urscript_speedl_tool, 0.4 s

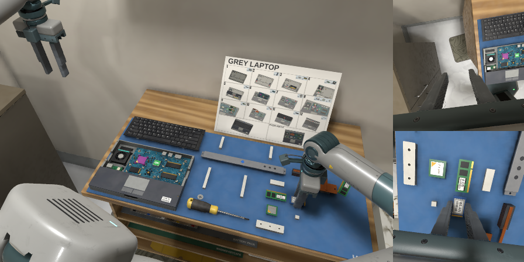R 329 851 514, 0 100 0, 27 0 96, 29. L -449 542 796, 0 100 0, 96 0 -27, 50. Base. Camera 1696, 0 72 70, 100 0 0

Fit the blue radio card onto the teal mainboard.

speedl(in_tool([0.004, 0.000, -0.082, 0.00, 0.00, 0.00]), a=5) # right
rq_move(209) # right
speedl(in_tool([0.000, 0.000, 0.000, 0.00, 0.00, 0.00]), a=5) # left
rq_move(156) # left
set_base([0.000, 0.000, 0.000])
